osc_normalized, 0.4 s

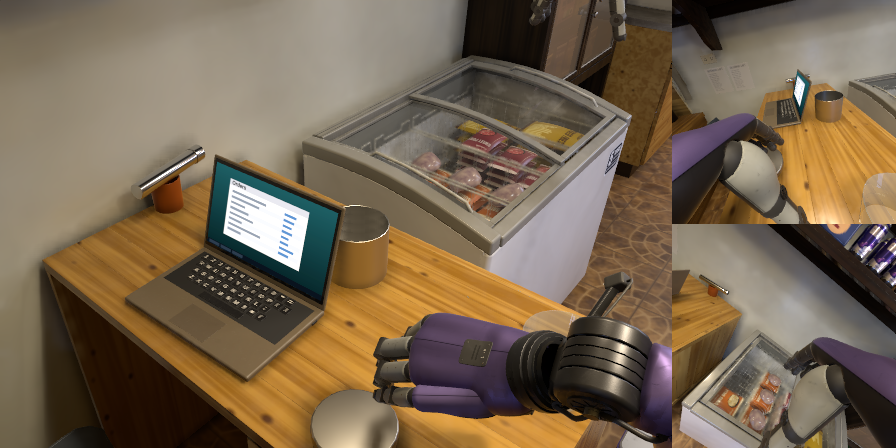R 767 0 1331, 0 0 -100, 100 0 0, 168, tips 26 -19 216, 37 182 218, 7 183 219, -22 184 213, -49 181 180. L 519 871 1035, 16 -39 -90, -96 -27 -5, 168, tips 26 19 216, 37 -182 218, 7 -183 219, -22 -184 213, -49 -180 180. Camera 244 1473 1765, 54 -62 -57, -76 -65 0

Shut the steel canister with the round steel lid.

[0.000, 0.000, 0.000, 0.000, 0.000, 0.000, -1.00, 0.000, 0.000, 0.000, 0.000, 0.000, 0.000, 0.000, 0.000, 0.000, 0.000, 0.000, 0.000, 0.000, 0.000, 0.000, 0.318, 0.249, -0.007, 0.380, 0.145, -0.187, -1.00, 0.000, 0.000, 0.000, 0.000, 0.000, 0.000, 0.000, 0.000, 0.000, 0.000, 0.000, 0.000, 0.000, 0.000, 0.000]
